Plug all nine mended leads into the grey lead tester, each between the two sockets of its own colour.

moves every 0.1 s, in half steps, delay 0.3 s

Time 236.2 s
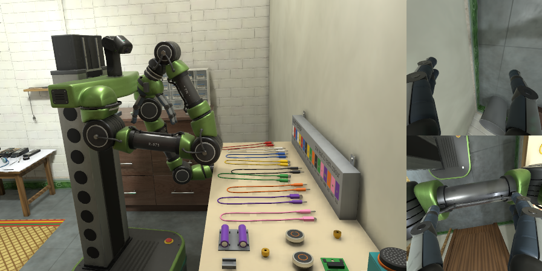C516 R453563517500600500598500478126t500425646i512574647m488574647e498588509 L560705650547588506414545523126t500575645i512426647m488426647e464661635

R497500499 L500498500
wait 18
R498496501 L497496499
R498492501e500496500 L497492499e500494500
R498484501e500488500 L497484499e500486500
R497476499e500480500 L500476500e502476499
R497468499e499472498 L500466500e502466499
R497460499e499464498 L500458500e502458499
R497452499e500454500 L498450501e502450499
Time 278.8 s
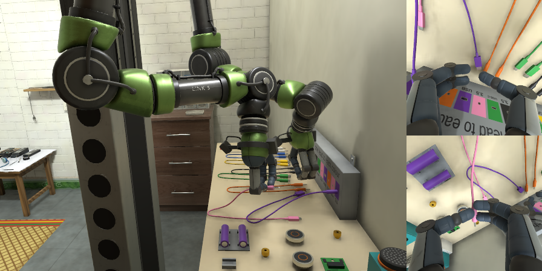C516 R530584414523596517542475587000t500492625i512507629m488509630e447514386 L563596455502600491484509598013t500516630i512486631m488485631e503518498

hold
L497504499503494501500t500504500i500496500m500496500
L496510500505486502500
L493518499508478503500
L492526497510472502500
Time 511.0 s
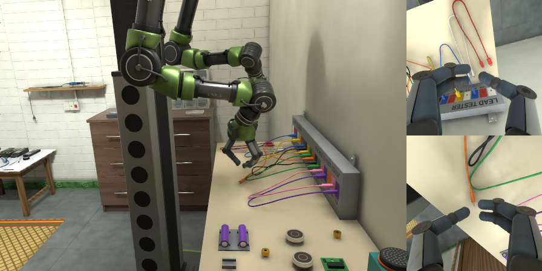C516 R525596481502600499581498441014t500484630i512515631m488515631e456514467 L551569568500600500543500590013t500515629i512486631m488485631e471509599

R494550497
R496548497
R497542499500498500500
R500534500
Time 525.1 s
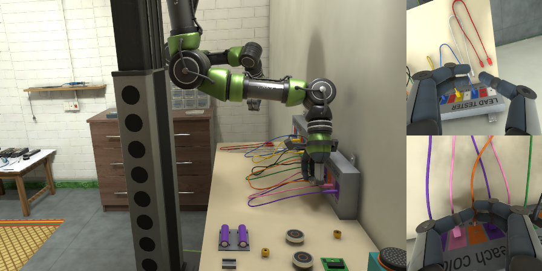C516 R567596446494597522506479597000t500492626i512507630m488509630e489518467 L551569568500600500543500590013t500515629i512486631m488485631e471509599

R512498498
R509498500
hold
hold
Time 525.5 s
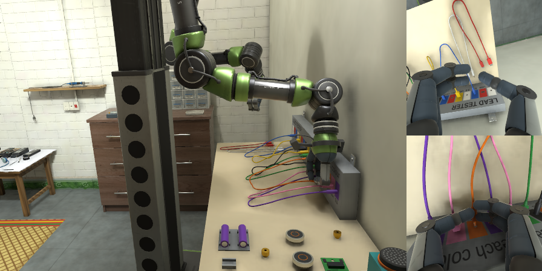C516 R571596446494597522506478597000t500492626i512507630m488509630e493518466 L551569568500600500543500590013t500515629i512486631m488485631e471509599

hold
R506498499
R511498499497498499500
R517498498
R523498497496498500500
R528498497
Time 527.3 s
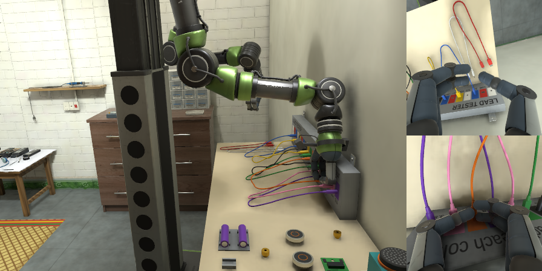C516 R574596445496598520504480598000t500492626i512507630m488509630e496517466 L550569568500600500543500590013t500515629i512486631m488485631e471509599

hold
R515496499
R509496500
R513496500498504505500
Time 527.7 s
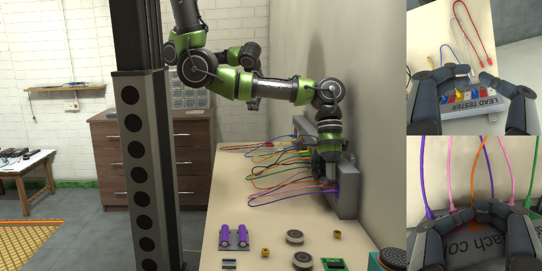C516 R574596445496598520504480598000t500492626i512507630m488509630e495517466 L550569568500600500543500590013t500515629i512486631m488485631e471509599

R518496500
R524498499500500504500
R530500498500498504500
R534500496
R536500495
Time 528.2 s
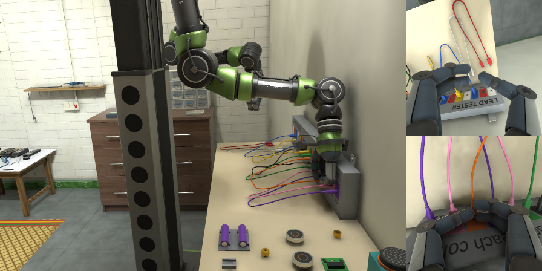C516 R574596445496598520504481598000t500492626i512507630m488509630e495517466 L550569568500600500543500590013t500515629i512486631m488485631e471509599

R536500495
R537498496
R535496497
R536494499
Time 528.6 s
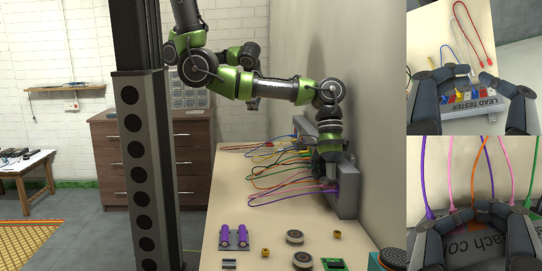C516 R574596445495598520503480598000t500492626i512507630m488509630e496517466 L549569568500600500543500590013t500515629i512486631m488485631e471509599

hold
R534494500
R530496500
R526496498
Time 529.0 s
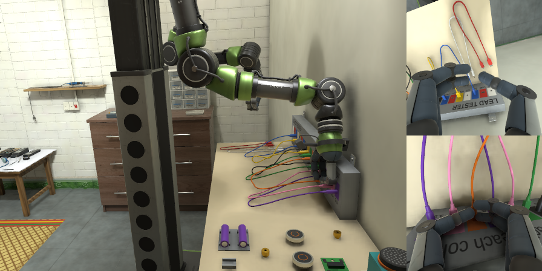C516 R574596445495598520502480598000t500492626i512507630m488509630e496517466 L550569568500600500543500590013t500515629i512486631m488485631e471509599

R524496499498504505500 L505502502
hold
hold
hold
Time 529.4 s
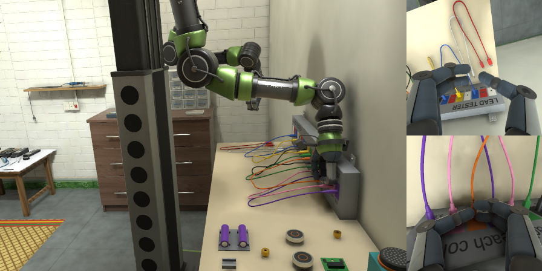C516 R574596445495598520502480598000t500492626i512507630m488508630e496517466 L550569568500600500543500590013t500515629i512486631m488485631e471509599

Rt500514490i500487492m500487492
Rt500505497i500495498m500495498 Lt500497499i500502499m500503499
Rt500499500i500501500m500501500 Lt500499500i500501500m500501500
Rt500498500i500502500m500502500 Lt500496498i500503499m500503499
Rt500496500i500504500m500503499 Lt500501500i500500501m500500501
Lm500500501
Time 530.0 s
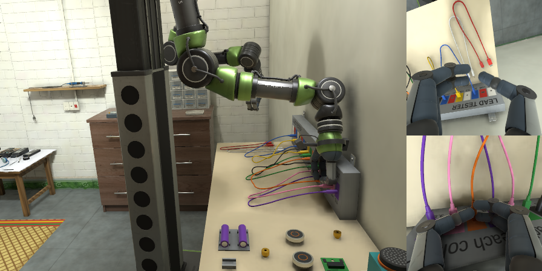C516 R574596445495598520503481598000t500492626i512507630m488509630e495517466 L550569568500600500543500590012t500515629i512486630m488486631e471509599

Rm500503500 Lt500502501i500499500m500499500
Rt500496501i500503500
R522496499t500496502m500503500
R510496502
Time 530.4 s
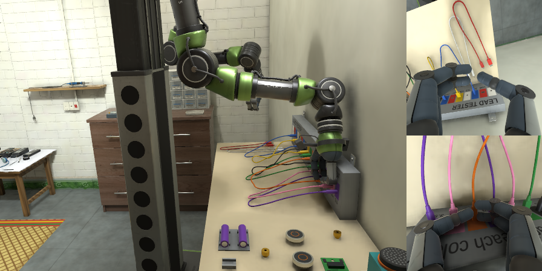C516 R574596445496598519502481598003t500490625i512510630m488511630e495517466 L550569568500600500543500590010t500514629i512487631m488487631e471509599

R499494503i500500501
R495488503t500496502i500499500
R492482502t500497502m500503501
R488472504t500499501
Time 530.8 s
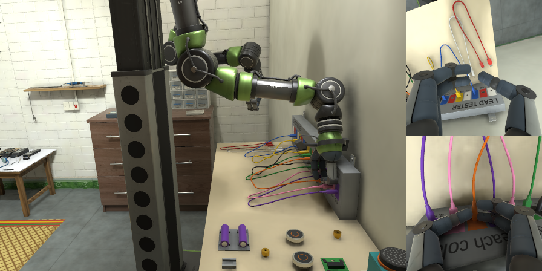C516 R574596445496598519502481598007t500488625i512512630m488512630e495517466 L550569568500600500543500590011t500515629i512487630m488487630e471509599

R484466504t500503500
R473462510498504501500t500504499 L499500503
R465464519496506497500t500502500i500502500 L504502507500498500500
R453464536491510496500t500499501 L510506511500494500500
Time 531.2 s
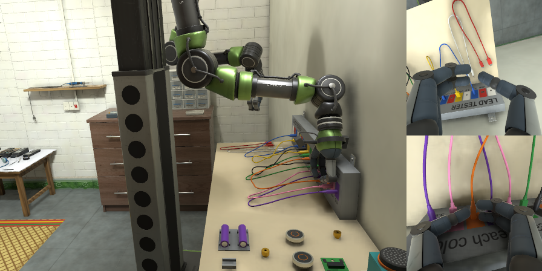C516 R573593445494598519504481598011t500485627i512512630m488514630e493517467 L551569568500600500543500590011t500515629i512487630m488486630e471509599

R443466555488514495500t500497502i500502500 L516510514500490500500
R434466576486518496500t500497502 L521514518500488500500
R429468587484522495500 L525516521500488500500
R428470590483524498500t500499501 L525516521500488500500
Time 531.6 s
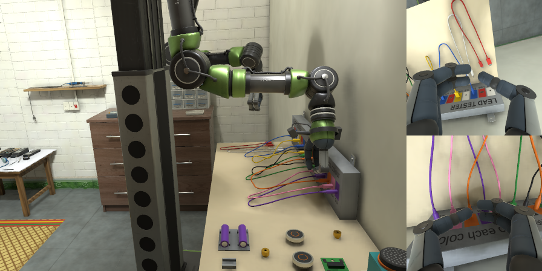C516 R569588448496598517506483598009t500488627i512513630m488515630e488518468 L552570569500600500542500591011t500515629i512487630m488486630e471509598

R431472584483522498500 L524514519499488498500
R443474571487520500500i500501500 L520512517501490497500
R454476558489518501500 L515510512502492499500
R467480545492516502500 L512508510502494499500
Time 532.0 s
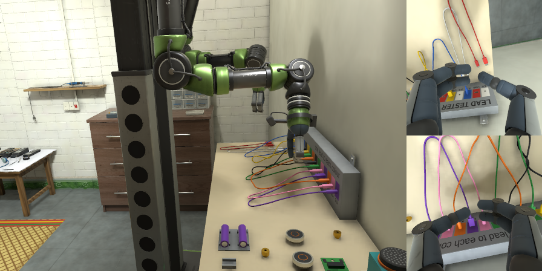C516 R557582462500600508518493598012t500485629i512514630m488515630e474518468 L556572572499600500535500594011t500515629i512487630m488486630e472511592

R477486533495512503500 L508504507500496500500
R486492521496508502500
R492496511 L501500502500498500500
hold
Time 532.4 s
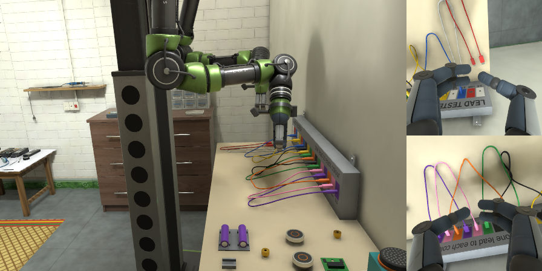C516 R551579470501600501527498596013t500485629i512514630m488515630e471517466 L558574574500600500532500595011t500515629i512487630m488486630e473512590

hold
hold
R504506491502496499500t500496500i500504500m500504500
R513512482504490498500
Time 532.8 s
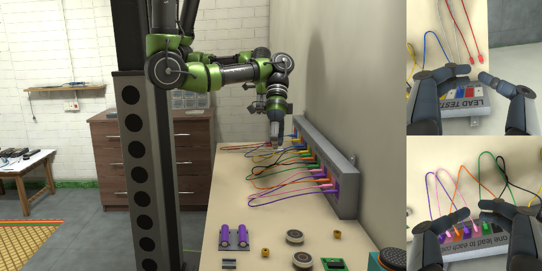C516 R549578472500600500530500595013t500485629i512515630m488515630e472517465 L559574574500600500530500595011t500515629i512487630m488486630e473512589

R527520465507486496500
R540526452509480495500
R554532440511478494500
R563536431511476494500
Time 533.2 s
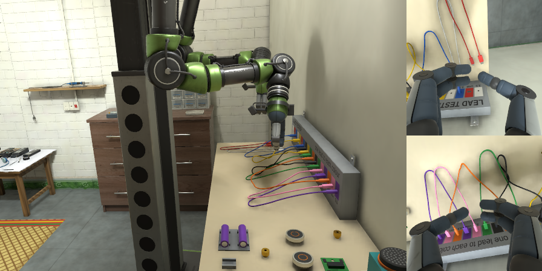C516 R550579471500600501527499596019t500482629i512518630m488518630e472517466 L559574574500600500530500595011t500515629i512487630m488486630e474512589

R564534432511478494500
R556532439510482497500
R541528453508486498500
R527524470505488497500
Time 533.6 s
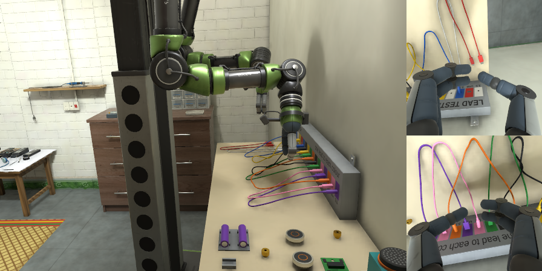C516 R559584462502600507516492598021t500481629i512518630m488519630e474518468 L559574574500600500530500595011t500515629i512487630m488486630e474512589

R516516483
hold
hold
R499500498
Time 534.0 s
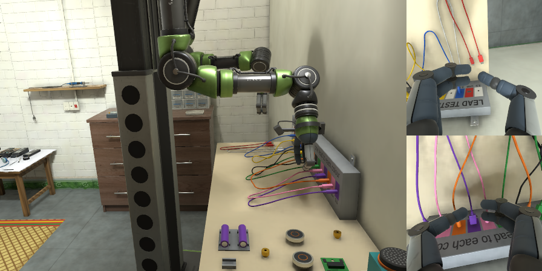C516 R566589455502599512508488599021t500481629i512518630m488519630e480518469 L559574574500600500530500595011t500515629i512487630m488486630e474512589

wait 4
R496498502
hold
hold
hold
R508502498
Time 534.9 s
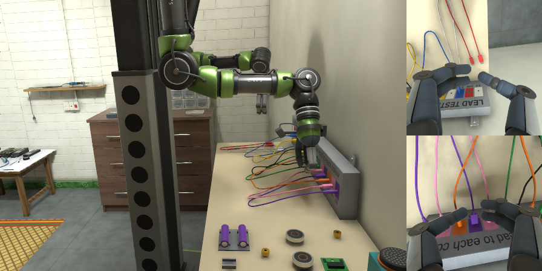C516 R566590454503599512507488599021t500481629i512518630m488519630e481518469 L559574574500600500530500595011t500515629i512487630m488486630e474512589

R519504497
R534506496
R541510496
R537518496
R523526497
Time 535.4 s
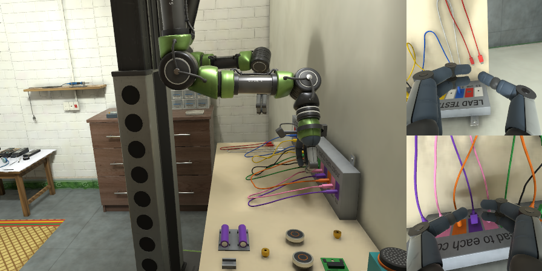C516 R567590454503599512507488599021t500481629i512518630m488519630e482518468 L559574574500600500530500595011t500515629i512487630m488486630e474512589

R511528499
R502524499499500498500
R500516500
hold
